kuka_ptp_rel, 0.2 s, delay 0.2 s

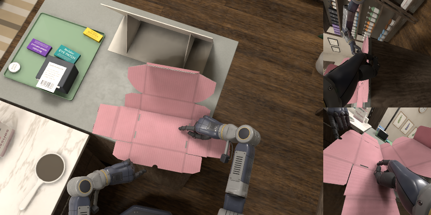R joints 25 35 -23 63 65 -87 -74, 535 -136 875, 0 28 -96, 31 92 26, 0, tips 33 78 94, 29 113 120, 6 40 64, -10 37 58, -22 37 54. L joints 28 -24 -17 118 42 -73 -109, 357 98 861, 53 -4 -85, -15 98 -14, 0, tips 32 -78 94, 29 -106 124, 5 -40 64, -10 -38 59, -22 -38 55. Torso joints 629. Base. Camera 190 -58 2096, 33 6 -94, 19 -98 0

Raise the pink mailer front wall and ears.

R: SET_index({index_x -0.2, index_y -1.0, index_z 0.3})
L: PTP_REL {A1 -0.40, A2 2.59, A3 -1.13, A4 2.45, A5 -1.31, A6 -2.49, A7 4.76}
